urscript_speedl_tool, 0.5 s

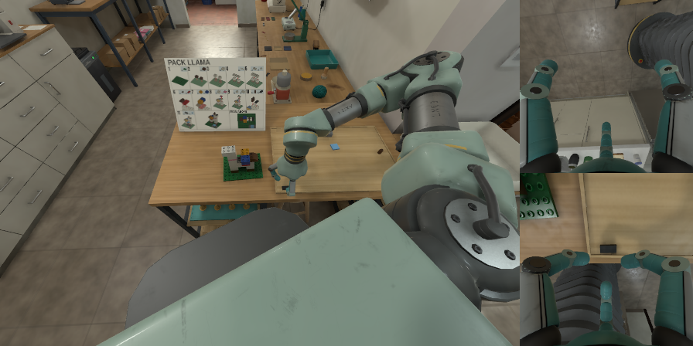R 98 531 313, 0 100 0, 88 0 -47, 48, tips 0 -35 138, 27 15 133, -27 15 133. L -520 266 -35, 0 100 0, 89 0 45, 142, tips 0 82 147, 71 -41 147, -71 -41 147. Base. Head -27 56. Camera 1433, 0 83 56, 100 0 0

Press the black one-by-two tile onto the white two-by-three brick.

speedl(in_tool([0.002, 0.001, 0.011, 0.00, 0.00, 0.00]), a=5) # right
rq_move(166) # right
set_thumb([0.000, 0.001, 0.000]) # right
set_index([0.000, 0.000, 0.000]) # right
set_middle([0.000, 0.000, 0.000]) # right
speedl(in_tool([0.001, 0.000, 0.000, 0.00, 0.00, 0.00]), a=5) # left
rq_move(0) # left
set_thumb([0.000, 0.000, 0.000]) # left
set_index([0.000, 0.000, 0.000]) # left
set_middle([0.000, 0.000, 0.000]) # left
set_base([0.000, 0.000, 0.000])
set_head([0.00, 0.00])
